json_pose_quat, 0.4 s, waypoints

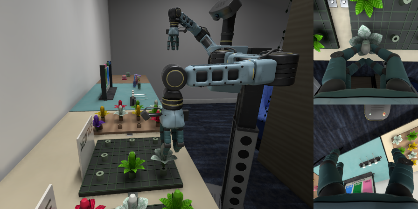R 382 -199 392, 0 0 -100, 0 100 0, 112, tips 19 -66 131, 19 66 131, -19 66 131, -19 -66 131. L 209 598 95, 0 0 -100, 42 -91 -1, 13, tips 19 15 130, 19 -14 131, -19 -6 128, -19 6 128. Base. Camera 115 1070 388, 27 -91 -30, -96 -29 2
{"right": {"position": [0.382, -0.199, 0.392], "rotation": [0.001, 0.000, -1.000, 0.001], "gripper": 0.112, "thumb": [0.019, -0.066, 0.131], "index": [0.019, 0.066, 0.131], "middle": [-0.019, 0.066, 0.131], "ring": [-0.019, -0.066, 0.131]}, "left": {"position": [0.209, 0.598, 0.095], "rotation": [0.003, -0.976, -0.216, 0.002], "gripper": 0.013, "thumb": [0.019, 0.015, 0.130], "index": [0.019, -0.014, 0.131], "middle": [-0.019, -0.006, 0.128], "ring": [-0.019, 0.006, 0.128]}, "base": [0.000, 0.000, 0.000]}

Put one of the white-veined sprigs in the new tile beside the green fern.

{"left": {"position": [0.208, 0.599, 0.076], "rotation": [0.003, -0.976, -0.216, 0.001], "gripper": 0.000, "thumb": [0.019, 0.008, 0.128], "index": [0.019, -0.003, 0.126], "middle": [-0.019, -0.002, 0.126], "ring": [-0.019, 0.002, 0.126]}}
